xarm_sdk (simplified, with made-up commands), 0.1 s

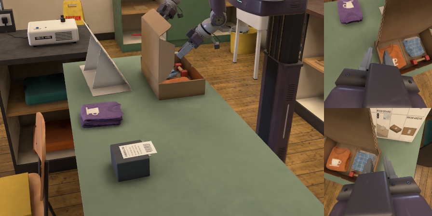R 481 -224 229, 62 29 -73, 45 -89 2, 33. L 466 203 228, 63 -25 -73, -39 -92 -2, 33. Base. Camera 910 1769 815, -20 -86 -47, -97 23 -1
right.set_servo_cartesian([481.4, -224.1, 229.4, 178.2, -43.0, 27.8])
right.set_gripper_position(298)
left.set_servo_cartesian([466.4, 202.8, 228.4, -178.4, -42.8, -24.3])
left.set_gripper_position(298)
base.move(0.0, 0.0, 0.0)

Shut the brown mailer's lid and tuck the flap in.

right.set_servo_cartesian([485.6, -222.1, 229.1, 178.3, -42.6, 27.7])
right.set_gripper_position(284)
left.set_servo_cartesian([470.6, 201.3, 228.1, -178.4, -42.8, -24.3])
left.set_gripper_position(271)
